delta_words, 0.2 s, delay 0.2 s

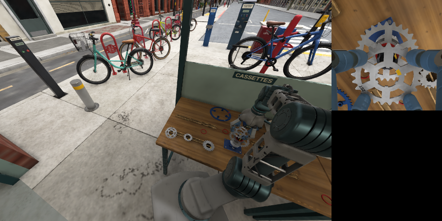R 453 551 382, 0 100 0, -99 0 11, 78, tips 0 -48 157, 49 0 157, 0 49 157, -48 0 157. Base. Head -12 45. Camera 720, 0 71 71, 100 0 0

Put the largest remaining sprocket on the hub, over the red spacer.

R right 10 down 12 near 15 tipaway 0 close 15t500508498i487500497m500487497r512500497 B500500500
